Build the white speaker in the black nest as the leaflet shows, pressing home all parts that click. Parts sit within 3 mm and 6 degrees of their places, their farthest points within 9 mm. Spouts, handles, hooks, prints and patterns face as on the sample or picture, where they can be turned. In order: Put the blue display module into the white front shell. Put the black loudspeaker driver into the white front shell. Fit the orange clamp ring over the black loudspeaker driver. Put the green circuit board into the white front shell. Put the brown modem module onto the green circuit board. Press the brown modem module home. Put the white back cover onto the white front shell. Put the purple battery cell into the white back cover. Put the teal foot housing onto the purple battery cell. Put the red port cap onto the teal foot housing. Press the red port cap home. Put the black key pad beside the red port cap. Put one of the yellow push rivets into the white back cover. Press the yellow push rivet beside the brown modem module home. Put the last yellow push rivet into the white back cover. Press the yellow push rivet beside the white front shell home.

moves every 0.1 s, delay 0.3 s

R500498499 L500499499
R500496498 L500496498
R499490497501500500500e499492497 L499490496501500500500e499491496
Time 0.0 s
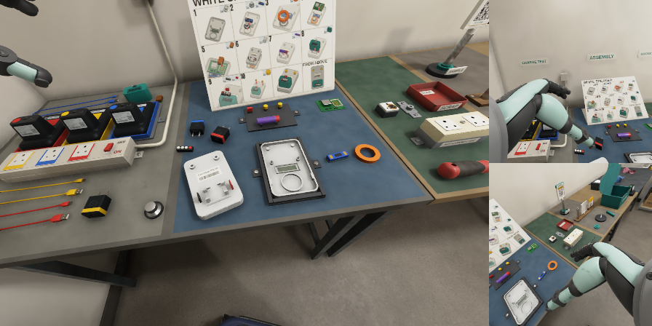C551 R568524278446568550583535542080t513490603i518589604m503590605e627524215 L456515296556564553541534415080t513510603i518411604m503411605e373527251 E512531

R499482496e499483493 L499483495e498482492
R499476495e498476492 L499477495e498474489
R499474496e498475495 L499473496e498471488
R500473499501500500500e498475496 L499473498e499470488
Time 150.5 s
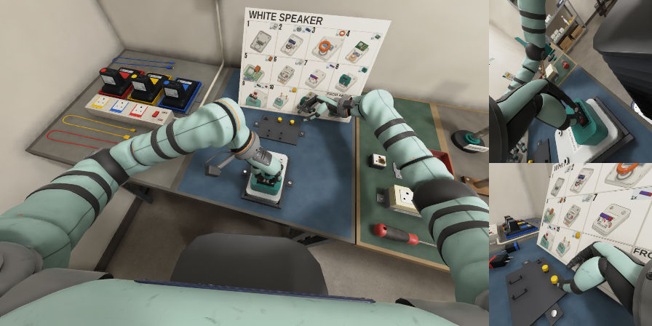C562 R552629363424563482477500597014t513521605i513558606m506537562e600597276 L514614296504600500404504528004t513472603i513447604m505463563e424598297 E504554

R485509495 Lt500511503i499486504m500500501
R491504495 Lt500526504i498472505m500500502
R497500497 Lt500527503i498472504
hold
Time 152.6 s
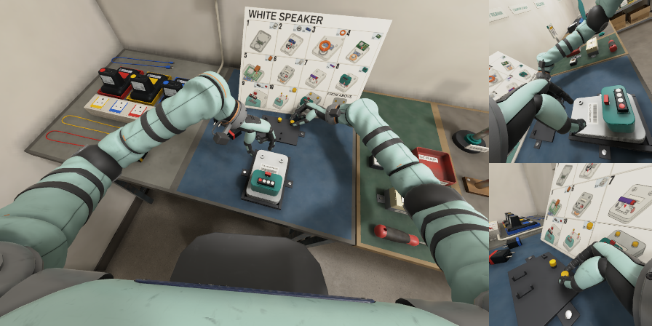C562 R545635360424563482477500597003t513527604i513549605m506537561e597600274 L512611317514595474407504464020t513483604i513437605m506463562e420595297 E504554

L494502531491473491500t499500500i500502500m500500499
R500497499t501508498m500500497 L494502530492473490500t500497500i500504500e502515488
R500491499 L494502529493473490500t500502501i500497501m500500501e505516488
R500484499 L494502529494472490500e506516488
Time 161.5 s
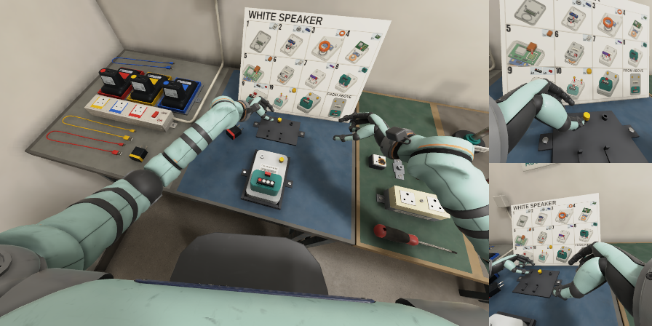C562 R565603327430562536545500589032t513508605i513570605m505537562e621598229 L525629364578563494492501400016t513481605i513440605m505463562e439609288 E504554

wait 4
R498499499
hold
hold
L507505498
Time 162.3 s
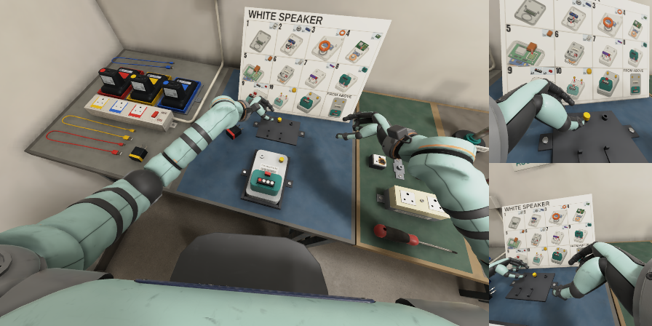C562 R566603327431562538549500587032t513508605i513570605m505537562e620599229 L525629364578563494492501400016t513481605i513440605m505463562e439609288 E504554

L515511497e510497504
L516512498e509494507
L513510498499500500500e509496505
R499498499 L507505498
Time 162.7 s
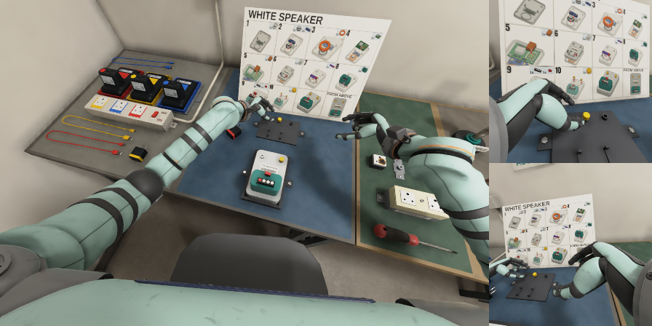C562 R566603327432562538549500587032t513508605i513570605m505537562e620600229 L526630364578563494492501400016t513481605i513440605m505463562e440609288 E504554

hold
hold
Lt500496500i500502500
Lt500494500i500504500
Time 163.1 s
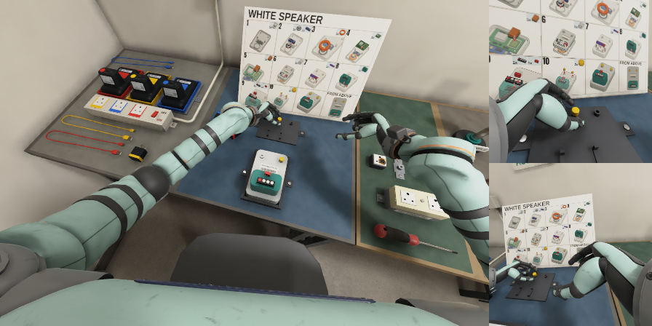C562 R566603327431562538549500587032t513508605i513570605m505537562e620599229 L532635363578563493492500400016t513481605i513440605m505463562e443607290 E504554

Lt500494500
Lt500495500i500504500
Lt500495500i500504500
Lt500495500i500504500
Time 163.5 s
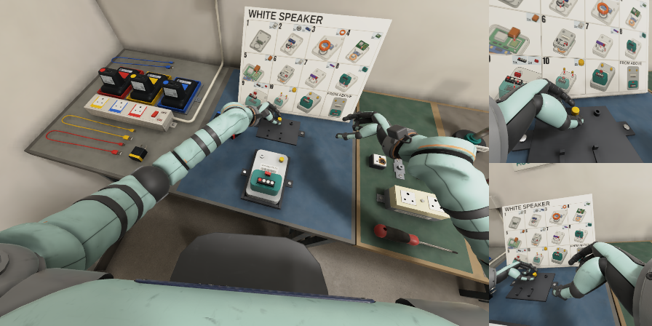C562 R566603327431562538549500587032t513508605i513570605m505537562e620599229 L532635363578563493492500400011t513477605i513443605m505463562e444607290 E504554

Lt500495500i500504500
Li500505500
Lt500498499i500501500
Lt500494498i500505498m500500499
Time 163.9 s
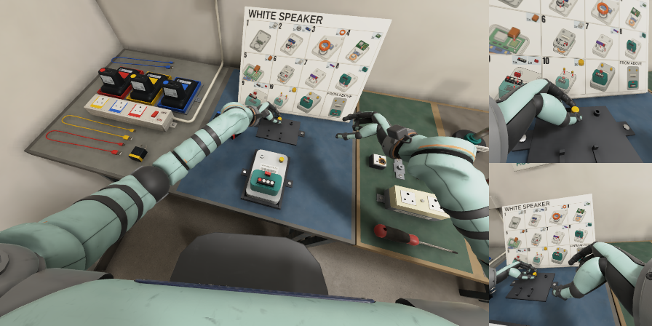C562 R566603327431562538549500587032t513508605i513570605m505537562e620599229 L532635363578563493492500400004t513472605i513447605m505463562e444608290 E504554

L499498499t500492497i501506497m500500497
L499491499t500491498i501507498
L499484500m500500497e496494505
L499482499m500500497e495493507
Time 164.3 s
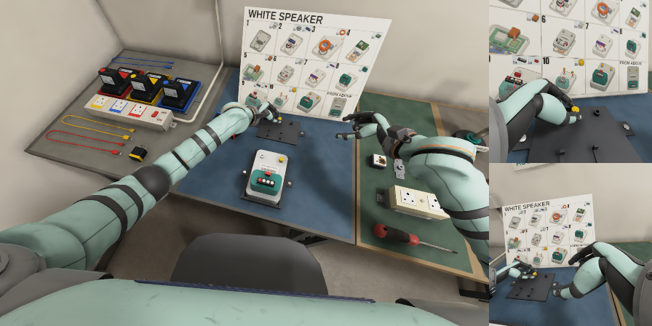C562 R566603327431562538549500587032t513508605i513570605m505537562e620599229 L532635363578563493492500400002t513471605i513448605m505463562e444607290 E504554

L499482499
L499489499
L499495499m500500497
hold
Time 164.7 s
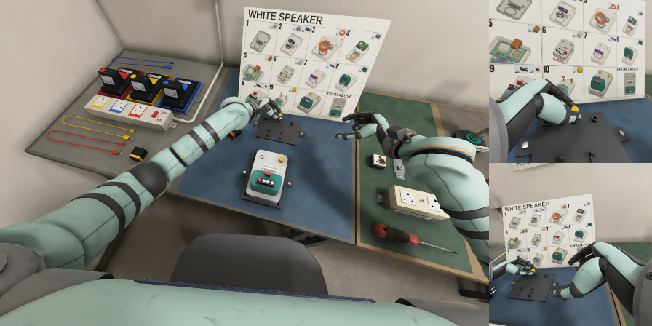C562 R566603327431562538549500587032t513508605i513570605m505537562e620600229 L532629363578563493492500400001t513470605i513448605m505463558e442606291 E504554

hold
L496497491
L492496482
L487495472501499500500
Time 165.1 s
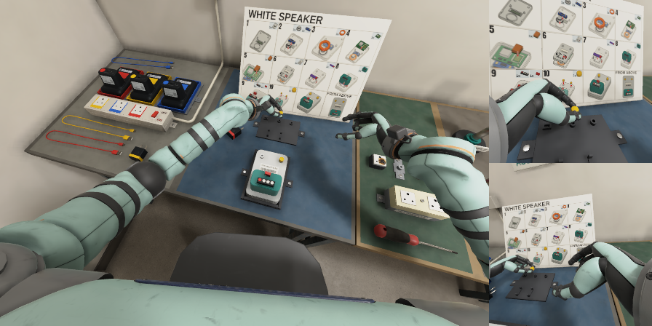C562 R566603327431562538549500587032t513508605i513570605m505537562e620600229 L532627363578563493492500400001t513470605i513448606m506463555e442606292 E504554

L484494463500498500500
L482493458
L481492457500499500500
L481493456500499500500
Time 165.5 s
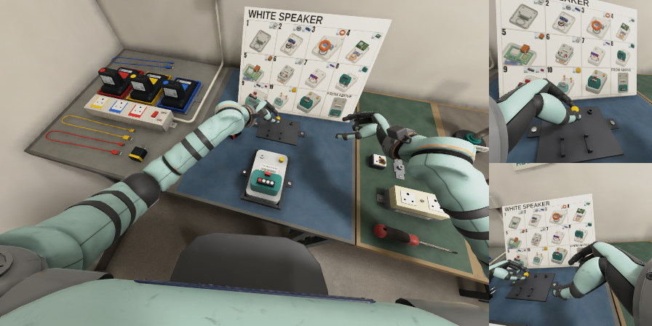C562 R566603327431562538549500587032t513508605i513570605m505537562e620599229 L528626354578563495493500400001t513470605i513448606m506463555e437610287 E504554

L481493456500499500500
L482495458500499500500
L484498462500499500500
L489504474
